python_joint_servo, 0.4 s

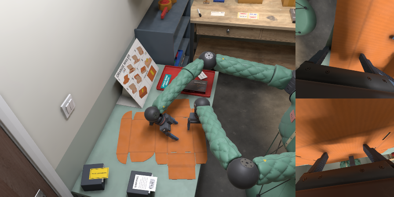R joints 101 20 -108 72 -45 105 -129, 807 -39 18, -64 1 -77, -1 -100 0, 110. L joints 112 23 -109 111 -79 73 -7, 677 -53 18, 8 0 -100, 100 -1 8, 96. Torso joints 450. Base. Camera 816 922 1320, 10 -69 -72, -99 -4 -10
right.servo_j([1.764, 0.344, -1.891, 1.261, -0.789, 1.835, -2.246])
right.gripper.move(0.110)
left.servo_j([1.951, 0.401, -1.899, 1.931, -1.383, 1.282, -0.124])
left.gripper.move(0.096)
torso.move(0.450)
base.move(0.000, 0.000, 0.000)

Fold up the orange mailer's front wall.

right.servo_j([1.757, 0.350, -1.895, 1.277, -0.792, 1.820, -2.240])
left.servo_j([1.981, 0.400, -1.903, 1.948, -1.449, 1.274, -0.090])
left.gripper.move(0.085)
